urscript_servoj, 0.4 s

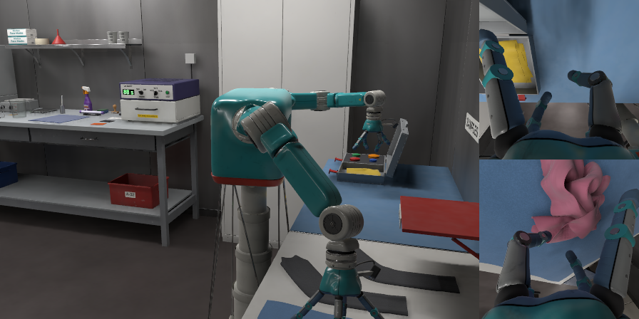R joints 69 97 -121 61 -59 43 -113, 291 -811 80, 3 -26 -97, -15 -96 25, 36, tips 0 -24 123, 95 0 110, 0 25 123, -94 0 111. L joints 60 68 -49 101 -94 97 -9, 464 347 191, 1 1 -100, 60 -80 0, 40, tips 0 27 123, 95 0 110, 0 -27 123, -96 0 108. Torso joints 504. Base. Camera 232 -1601 628, -17 95 -25, 98 17 -1
servoj([1.2021, 1.6854, -2.1065, 1.0710, -1.0215, 0.7565, -1.9677]) # right
rq_move(183) # right
set_thumb([0.000, -0.024, 0.123]) # right
set_index([0.095, 0.000, 0.110]) # right
set_middle([0.000, 0.025, 0.123]) # right
set_ring([-0.094, 0.000, 0.111]) # right
servoj([1.0516, 1.1810, -0.8601, 1.7627, -1.6409, 1.6992, -0.1601]) # left
rq_move(175) # left
set_thumb([0.000, 0.027, 0.123]) # left
set_index([0.095, 0.000, 0.110]) # left
set_middle([0.000, -0.027, 0.123]) # left
set_ring([-0.096, 0.000, 0.108]) # left
set_torso([0.504])
set_base([0.000, 0.000, 0.0000])

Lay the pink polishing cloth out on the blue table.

servoj([1.1462, 1.6474, -2.0944, 1.0253, -0.9662, 0.7343, -2.0028]) # right
set_thumb([0.000, -0.025, 0.123]) # right
set_index([0.097, 0.000, 0.108]) # right
set_ring([-0.097, 0.000, 0.108]) # right
servoj([1.0510, 1.1789, -0.8590, 1.7546, -1.6343, 1.7000, -0.1629]) # left
rq_move(174) # left
set_index([0.097, 0.000, 0.109]) # left
set_ring([-0.096, 0.000, 0.109]) # left
set_base([0.000, 0.000, -0.0001])
